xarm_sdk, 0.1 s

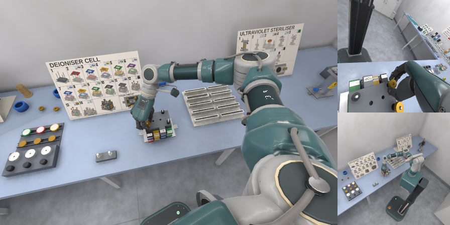R 467 -107 131, 1 -1 -100, -54 84 -1, 16, tips 15 29 124, 24 59 125, 6 61 125, -10 40 59, -21 40 54. Base. Head -27 55. Camera 119 -36 713, 51 -26 -82, -45 -89 0
arm.set_servo_cartesian([467.3, -107.4, 131.3, -179.2, -0.1, -147.3])
arm.set_gripper_position(145)
arm.move_thumb(14.7, 29.0, 124.2)
arm.move_index(23.6, 59.3, 124.7)
arm.move_middle(6.3, 61.2, 124.9)
arm.move_ring(-9.7, 40.3, 59.4)
arm.move_little(-21.3, 39.9, 54.0)
base.move(0.0, 0.0, 0.0)
head.move(-26.8, 55.0)

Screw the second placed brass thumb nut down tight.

arm.set_servo_cartesian([467.3, -107.7, 131.7, -179.3, 0.5, -176.1])
arm.set_gripper_position(17)
arm.move_thumb(17.8, 50.5, 117.3)
arm.move_index(21.9, 50.0, 121.2)
arm.move_middle(5.7, 50.5, 120.0)
arm.move_ring(-9.7, 40.8, 58.2)
arm.move_little(-21.0, 40.3, 53.3)
